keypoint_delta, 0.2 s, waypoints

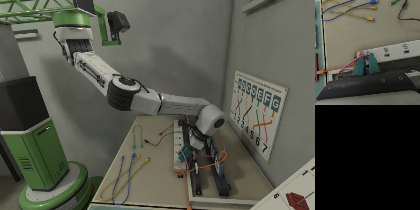R 81 447 519, -53 85 7, 12 -1 99, 14. Base. Camera 514, -2 36 93, 100 6 0

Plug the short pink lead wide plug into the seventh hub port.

R499505500502501506501501493 B500500500
